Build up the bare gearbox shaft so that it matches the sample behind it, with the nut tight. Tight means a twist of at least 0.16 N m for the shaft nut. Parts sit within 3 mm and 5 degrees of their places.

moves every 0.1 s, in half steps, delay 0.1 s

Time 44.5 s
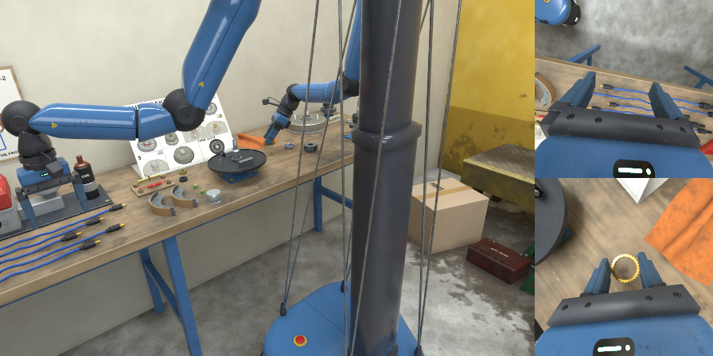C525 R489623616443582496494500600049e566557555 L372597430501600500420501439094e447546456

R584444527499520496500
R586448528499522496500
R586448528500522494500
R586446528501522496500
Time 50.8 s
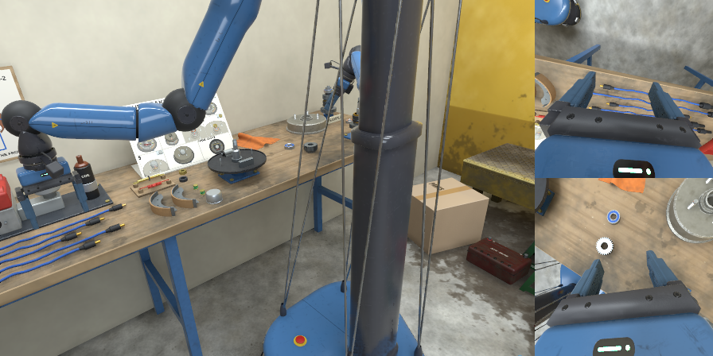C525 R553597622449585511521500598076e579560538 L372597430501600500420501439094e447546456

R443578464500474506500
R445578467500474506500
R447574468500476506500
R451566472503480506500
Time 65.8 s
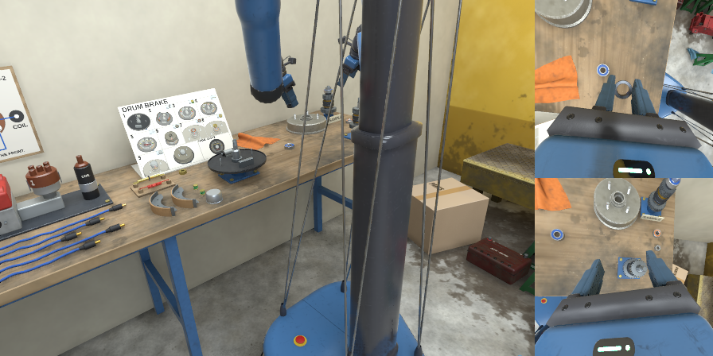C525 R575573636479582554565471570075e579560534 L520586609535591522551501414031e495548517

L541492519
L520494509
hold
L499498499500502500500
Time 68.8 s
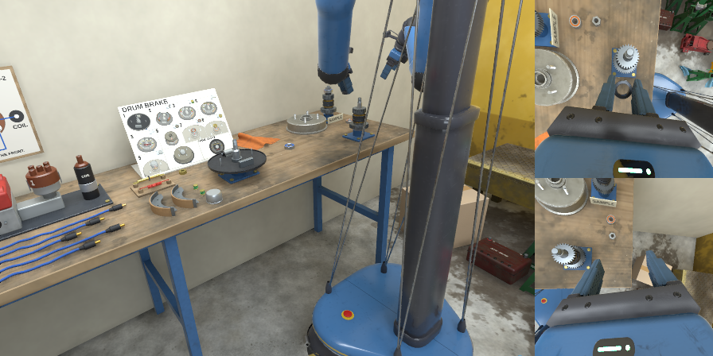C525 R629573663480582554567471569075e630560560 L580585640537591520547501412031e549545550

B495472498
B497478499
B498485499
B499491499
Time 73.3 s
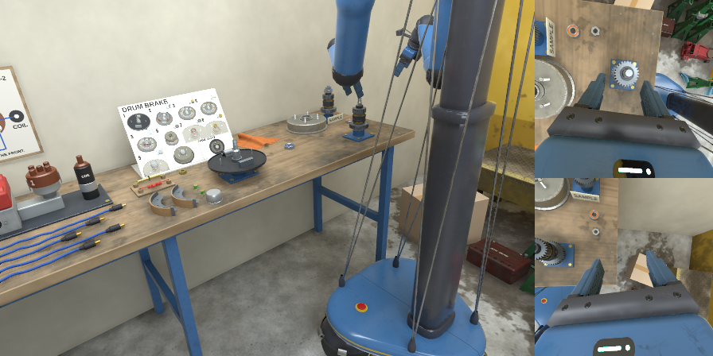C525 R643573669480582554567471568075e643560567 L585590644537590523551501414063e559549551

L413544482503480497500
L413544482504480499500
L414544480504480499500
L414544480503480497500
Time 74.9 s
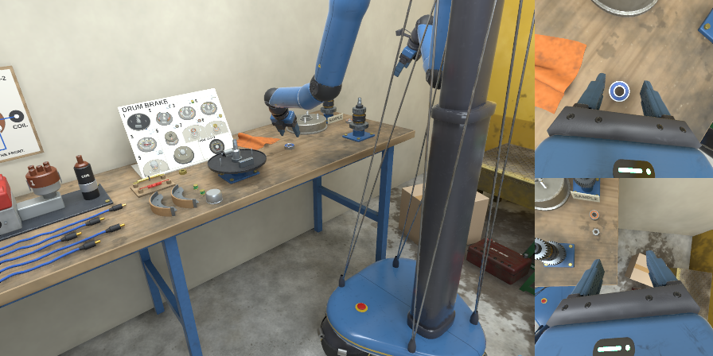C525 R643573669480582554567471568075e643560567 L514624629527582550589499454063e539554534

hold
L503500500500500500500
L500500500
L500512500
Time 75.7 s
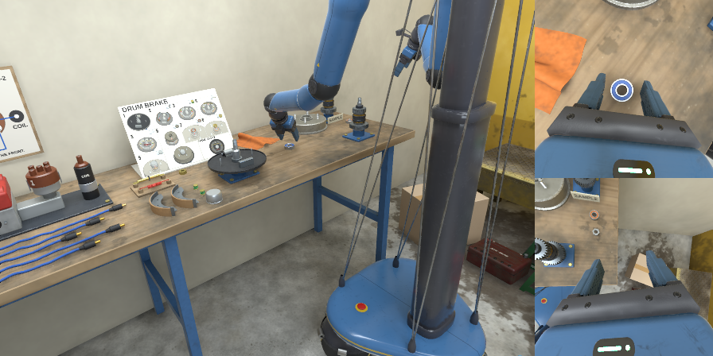C525 R643573669480582554567471568075e643560567 L514630629527582551589499454063e538554535

L500528500
hold
L501502499
hold
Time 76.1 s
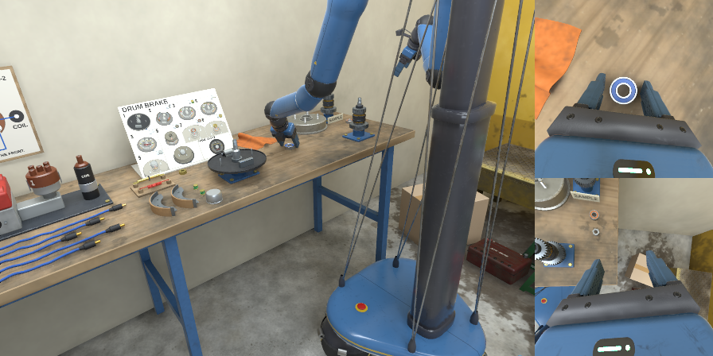C525 R643573669480582554567471568075e643560567 L514636629527582551589499454063e537552538

L501500499499500501460
L500500500499500501460
L500500500500500500460
L500500500500500500460
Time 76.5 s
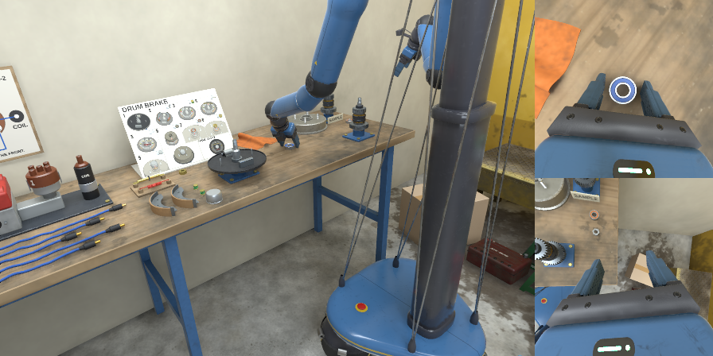C525 R643573669480582554567471568075e643560567 L514636629526582551589500454058e537552538

L500500500500500500460
L500500500500500500490
L500498500500500500490
L500486500500500500490
L503468500
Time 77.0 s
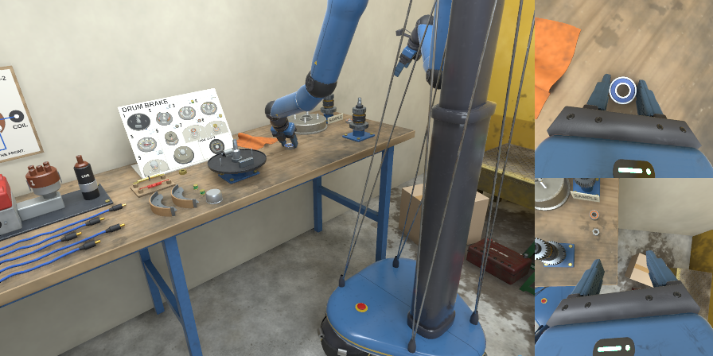C525 R643573669480582554567471568075e643560567 L514636629526582551589500454046e537552538

L514446503500502500500
L531430506500506500500
L556432512499512501500
L579440518499518501500
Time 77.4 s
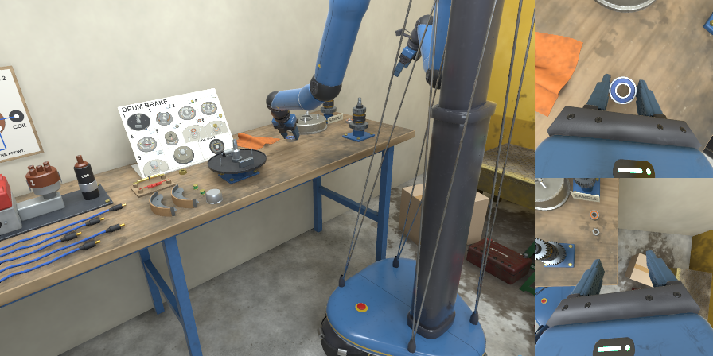C525 R643573669480582554567471568075e643560567 L517626629527582550588500453046e541555534

L586444523497520500500
L587446521499520499500
L586446520500520500500
L586446520500520500500
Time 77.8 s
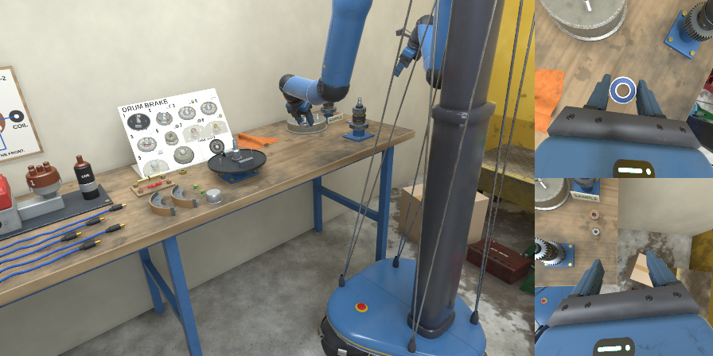C525 R643573669480582554567471568075e643560567 L535613633533583544581500441046e546556533

L586444520499520499500
L586444520499520499500
L587444521500520500500
L587446521501520499500
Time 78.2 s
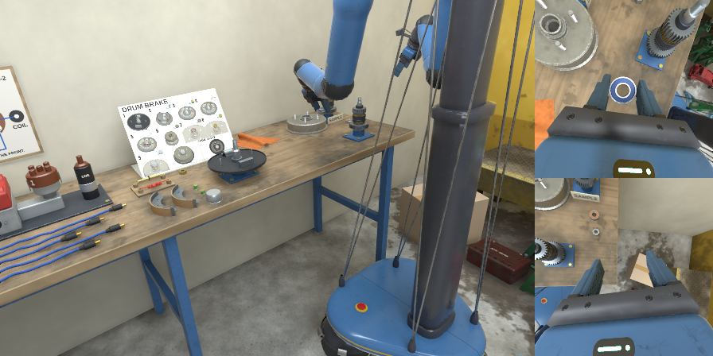C525 R643573669480582554567471568075e643560567 L554601638539584538571500429046e550555537

L589448520500520497500
L590450521500520497500
L593458521501522499500
L593468521503522497500
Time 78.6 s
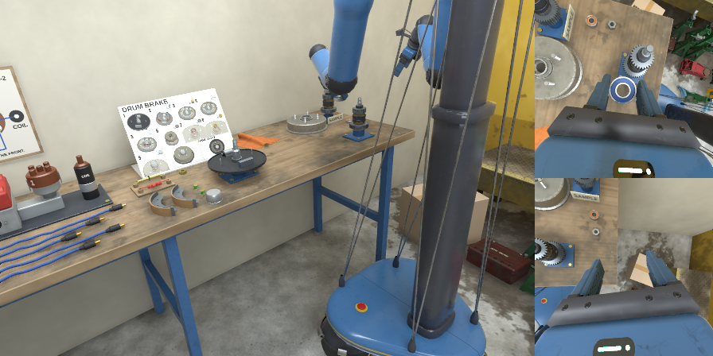C525 R643573669480582554567471568075e643560567 L574590642545583532559499419046e554552544

L586482520501518496500
L573496515501516496500
L542512509501510499500
L514522503
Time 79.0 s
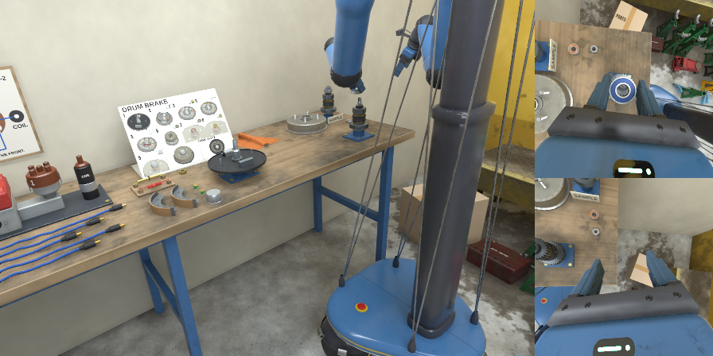C525 R643573669480582554567471568075e643560567 L593586646551582526547499412046e559548552

L500516500
hold
hold
hold
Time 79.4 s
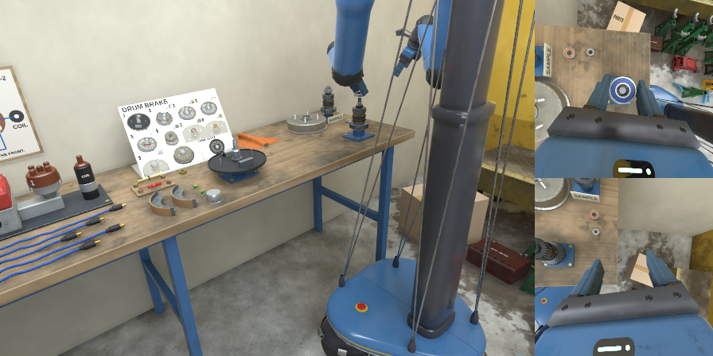C525 R643573669480582554567471568075e643560567 L595589647551582526546500411046e560548552

L501508499
L503518497
L501526499
L499530499
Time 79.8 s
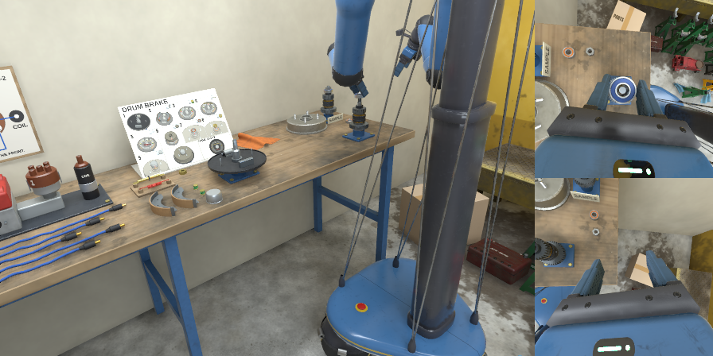C525 R643573669480582554567471568075e643560567 L595591647551582526546500411046e560548552

L499528499
L499524499
L500518500
L500514500
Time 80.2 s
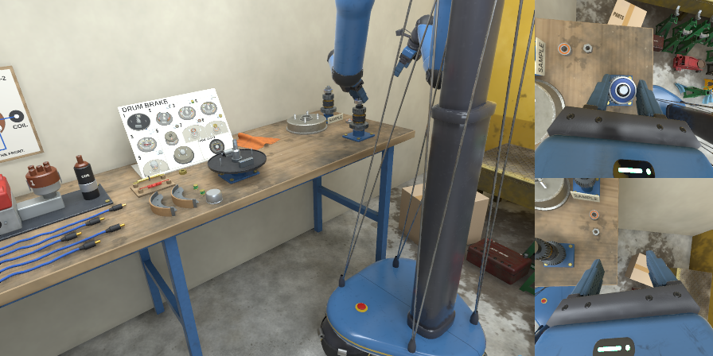C525 R643573669480582554567471568075e643560567 L595597646551582526546500411046e560548551

L500506500
hold
hold
R496506501500492494468 L500500500500500500516
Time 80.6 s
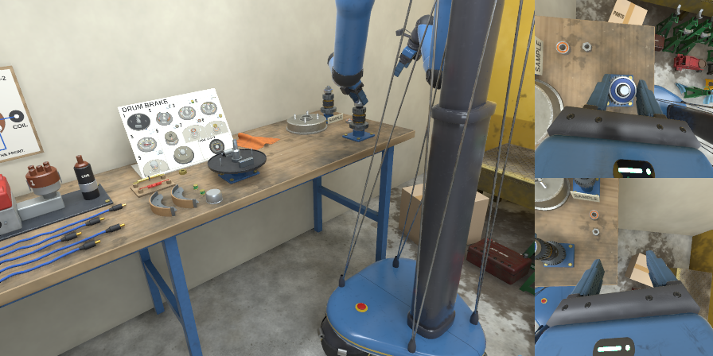C525 R643573669480582554567471568075e643560567 L595599647551582526546500411046e560548551

R490514504500480486500 L500498500
R483524508502466476500 L497484497
R477532511502454468500 L493468496
R474538511501444463500 L482448490499498501500
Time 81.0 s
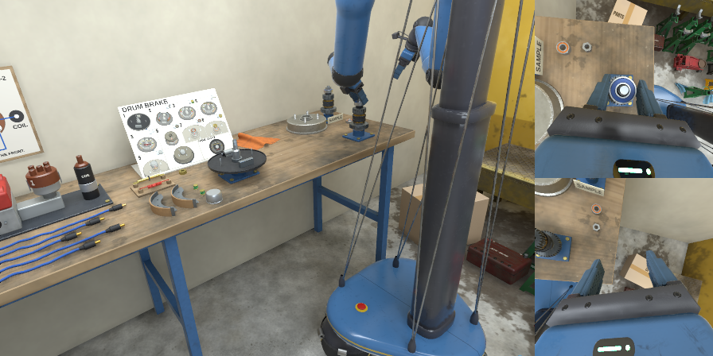C525 R641576670481584552553464577075e644560568 L595598646551582526546500411049e560549551

R473540512499438462500 L469436480497496503500
R471542514499436462500 L448446464496488504500
R471542514499436465500 L430466448493480507500
R470540512498434466500 L418482438491476511500
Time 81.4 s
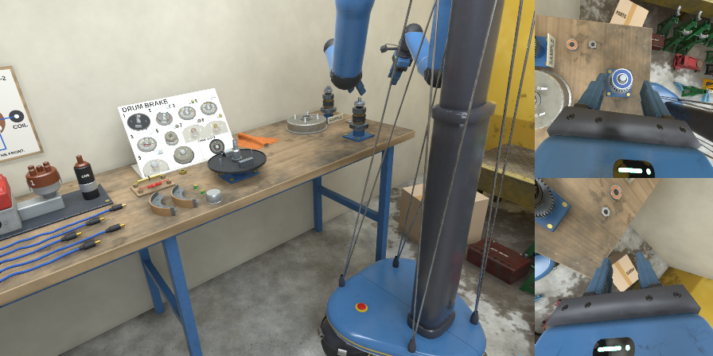C525 R635585673484589543502457590043e644560573 L588586642548584527550499413062e558551547

R470540512496432467500 L413490436491474511500
R471540514496432470500 L413494436493472510500
R473542515498432472500 L415494438494472511500
R471542514496432473500 L413494436494472511500
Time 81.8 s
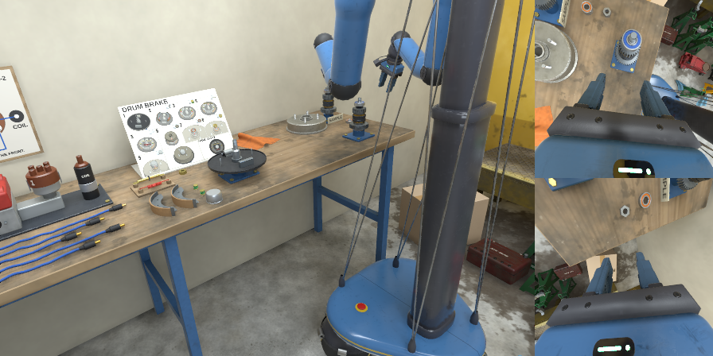C525 R628594677487593533447465577043e643560580 L569583628536588531566499425062e554556534

R471540514495432474500 L413492436494472511500
R471540514495430477500 L413492436497472511500
R471540514495428477500 L413494436498472510500
R471540514493428479500 L412494435498472510500
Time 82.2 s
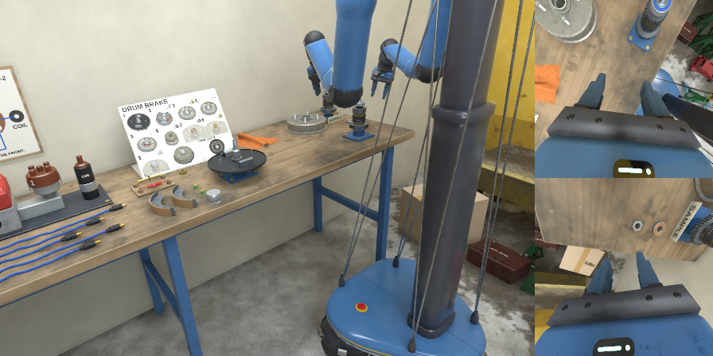C525 R622604680491597524410482539043e641558588 L550581615521591534580504441062e553559523

R470540512493428482500 L412492438500472511500
R471540514493428484500 L412492438501472510500
R471540514492428486500 L413492436501470510500
R471540514490428487500 L413492436501470510500
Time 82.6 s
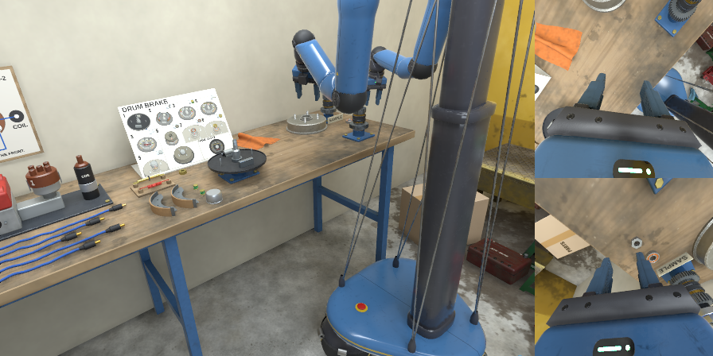C525 R615613683495599514401497485043e637556597 L531579601507592538591510459062e554560512

R471540514489428489500 L411492436504472510500
R474538514490432490500 L411490436506472509500
R476532512490438493500 L413490436506472509500
R480524508493452496500 L413490436507470510500
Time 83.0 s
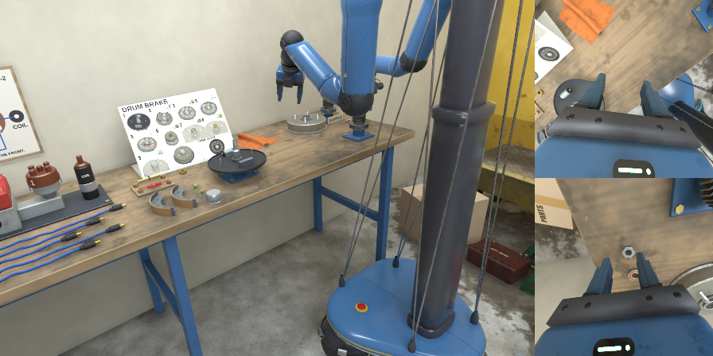C525 R609622686499600504423502436043e633551608 L511577587493591541597516480062e557560506

R489514505496468499500 L412492435507472510500
R496506501 L412490435508472509500
R497500500500496500500 L413490436511472509500
R499500499 L418490441511474509500
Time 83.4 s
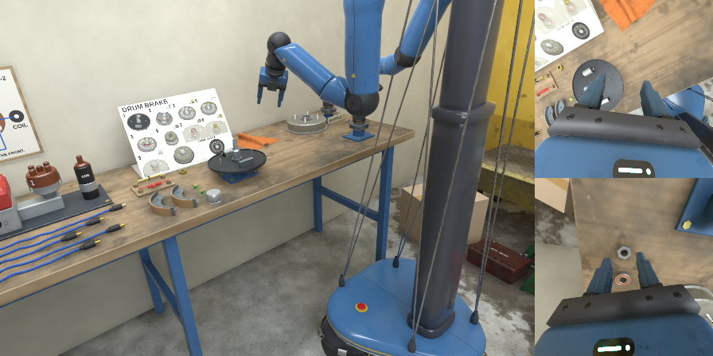C525 R606626688500600500442500419043e630548614 L492575574479588543597523502062e560560504

L425492445510476507500
L441494459506482506500
L461496474504488504500
L480498486
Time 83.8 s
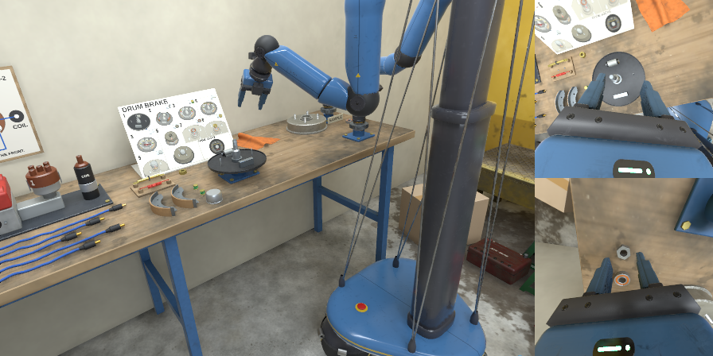C525 R606626687500600500442500418043e630548614 L476573562467583545594526520062e560560505

hold
hold
hold
hold
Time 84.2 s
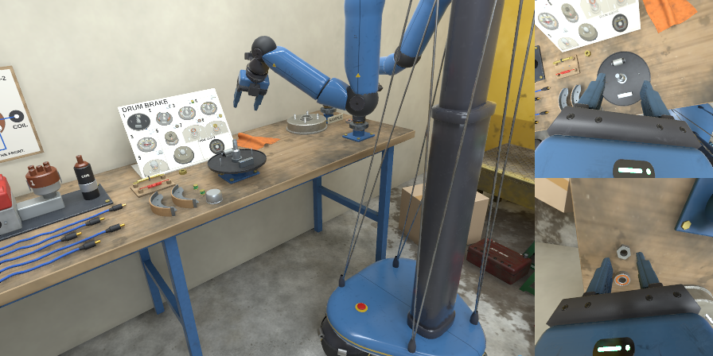C525 R606626687500600500442500418043e630548614 L474573561465582545594527523062e560560505

hold
hold
R501500499
hold
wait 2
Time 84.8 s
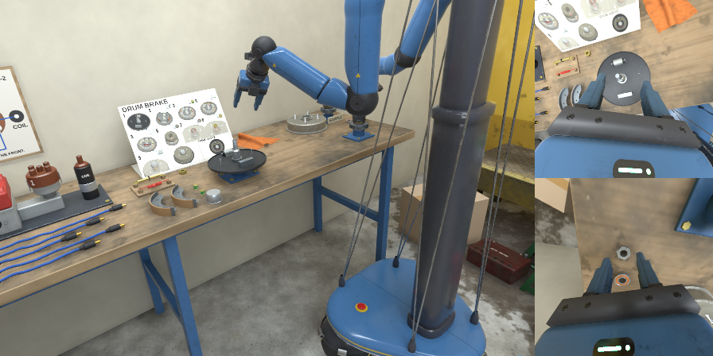C525 R606627687500600500442500418043e630548613 L474573561465582545594527523062e560560505

R500512500
R499526501
R499538501
R500546500
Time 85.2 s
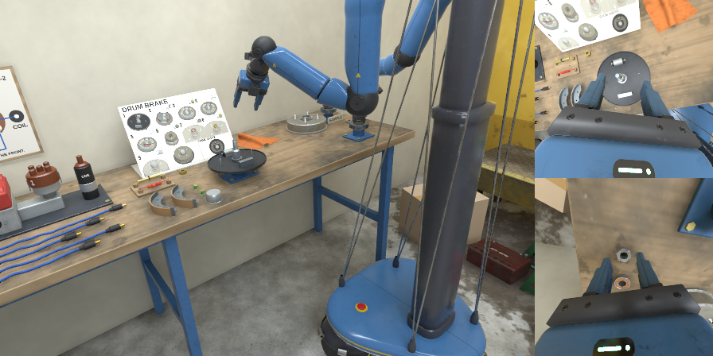C525 R606630688500600500442500418043e630547615 L474573561465582545594527523062e560560505

R500540500
R500526500
R500512500
hold
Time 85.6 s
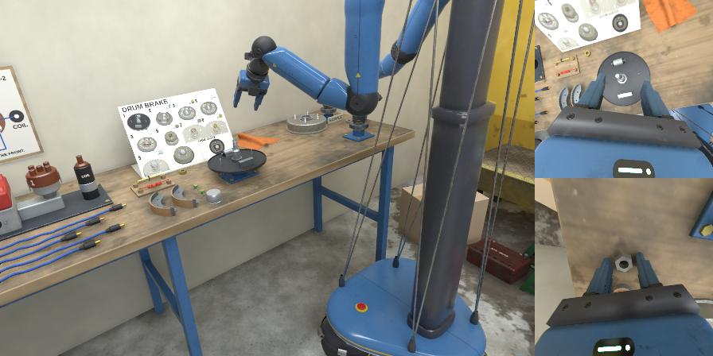C525 R606638688500600500442500418043e628544619 L474573561465582545594527523062e560560505

hold
R500500500500500500460
R500500500500500500460
R500498500500500500460
hold
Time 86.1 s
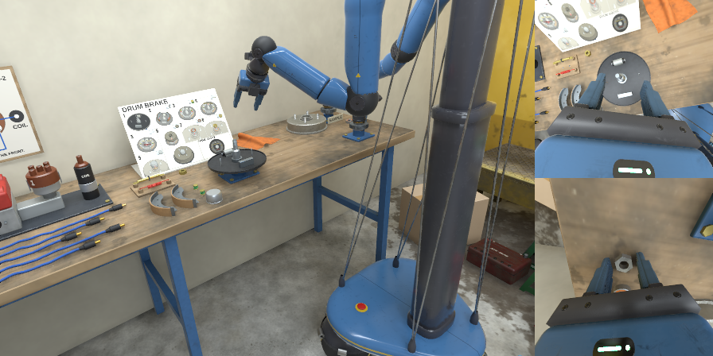C525 R606638688500600500442500418043e628544619 L474573561465582545594527523062e560560505

hold
R500500500500500500471
hold
hold
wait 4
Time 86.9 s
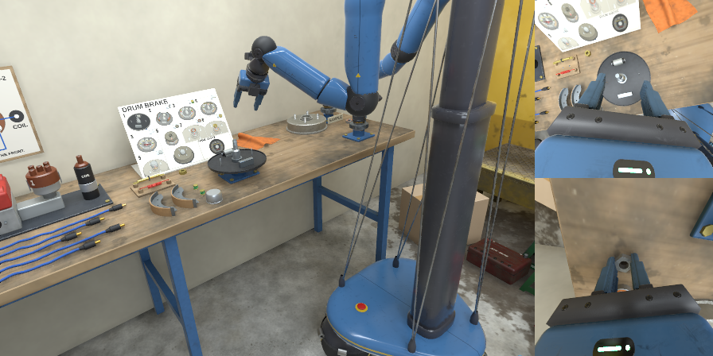C525 R606638688500600500442500418026e628544619 L474573561465582545594527523062e560560505

R501486499
R500470500
R499450501500488500500
R494432503499472501500
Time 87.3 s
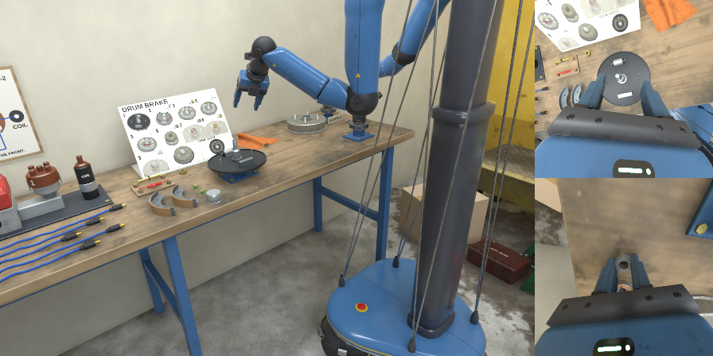C525 R606634688500600500443500418026e629546617 L474573561465582545594527523062e560560505

R490436504499454501500
R487448507500438500500
R486456508500430500500
R487456510500430500500
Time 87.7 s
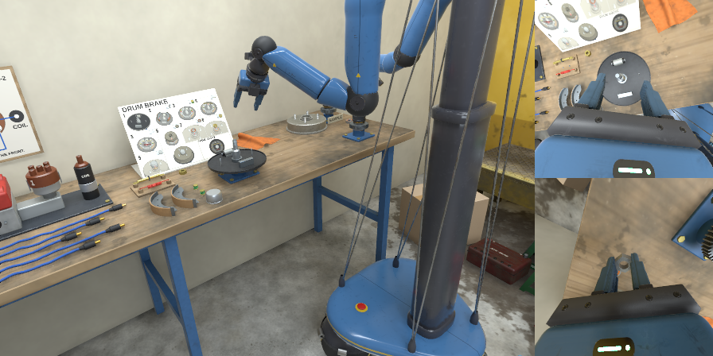C525 R604621689500600500479500402026e629547614 L474573561465582545594527523062e560560505

R487454510500430500500
R486454508500430500500
R486454508500430500500
R486454508500430500500
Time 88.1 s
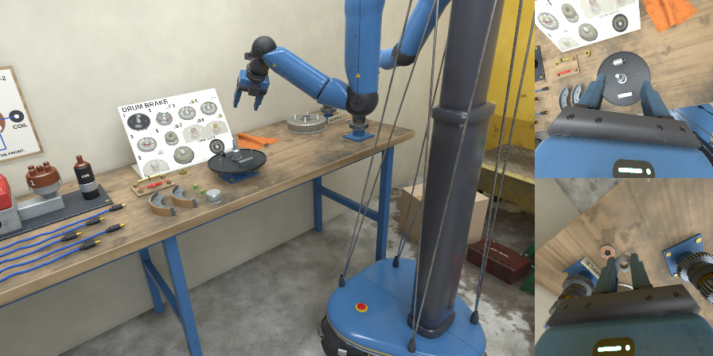C525 R601611691500600500532500405026e628546616 L474573561465582545594527523062e560560505

R486456508500430500500
R486456508500430500500
R487456510500430500500
R487454510500430500500
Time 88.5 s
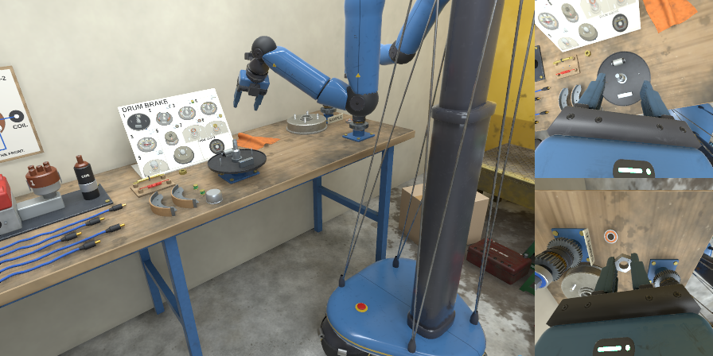C525 R598601693500600500576500436026e626545618 L474573561465582545594527523062e560560505

R487456507500430500500
R487456507500430500500
R487458507500434500500
R489462508500440500500
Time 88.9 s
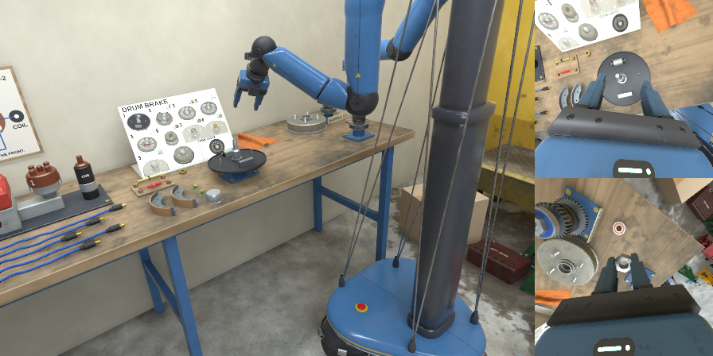C525 R595591695500600500599500484026e624542621 L474573561465582545594527523062e560560505

R491472506500456500500
R494482503500472500500
R497492500500486500500
R500496500
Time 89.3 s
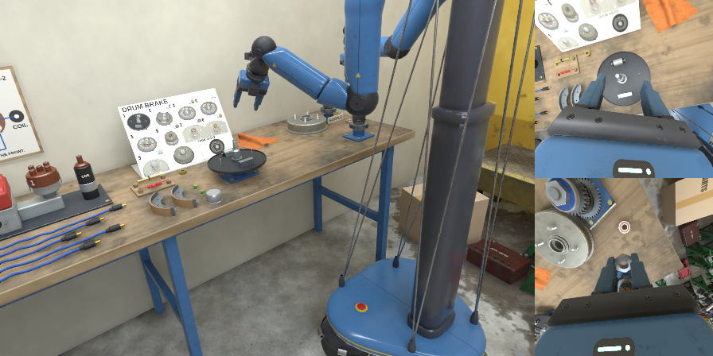C525 R593586696500600500599500513026e623540623 L474573561465582545594527523062e560560505

hold
hold
hold
B496504500
B488509500
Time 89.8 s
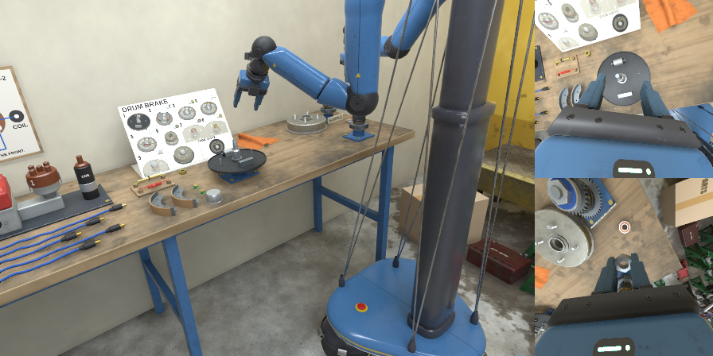C525 R593586696500600500599500514026e623540623 L474573561465582545594527523062e560560505

B479516500
B472521500
B467526499
B463528499
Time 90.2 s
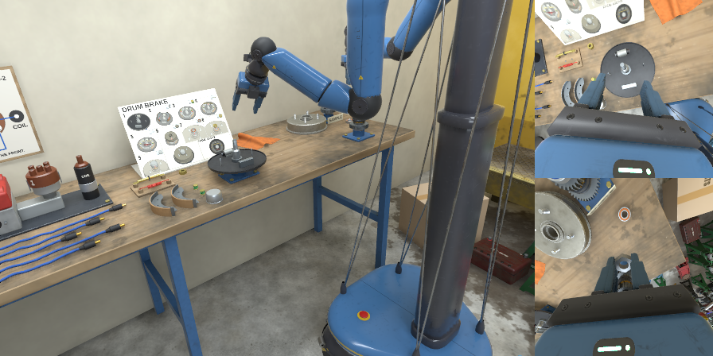C525 R593586684500600500599500514026e622540612 L473573549465582545594527523062e560560495

B460530499
B460530499
B462529499
B466526500
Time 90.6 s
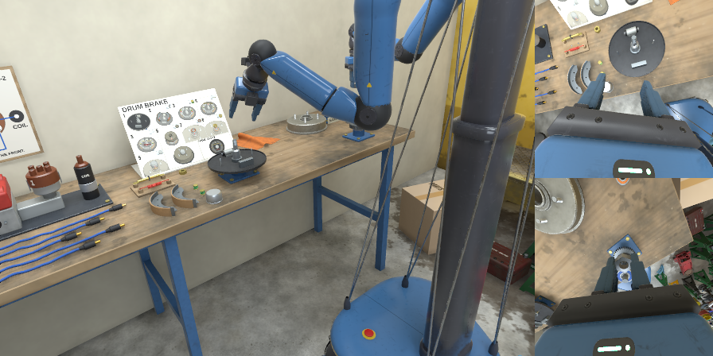C525 R593586661500600500599500513026e622540591 L473573526465582545594527522062e559560473

B471522500
B478517500
B485511500
B494505500
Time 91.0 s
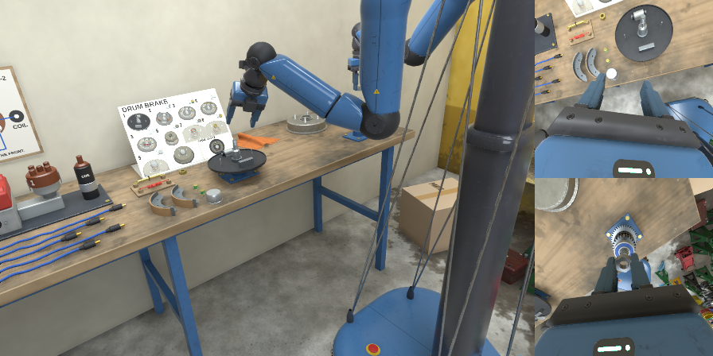C525 R592585646500600501599500513026e622540574 L472573511465582546594527522062e559560457

hold
L500500508
hold
hold
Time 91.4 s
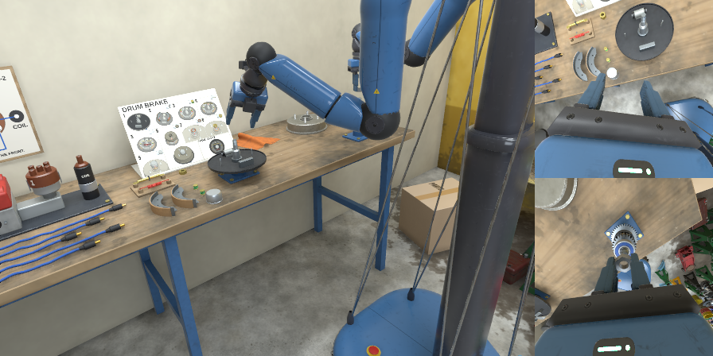C525 R592586646500600500599500513026e622540572 L472573512465582545594527522062e558560455

R500494494
hold
hold
hold
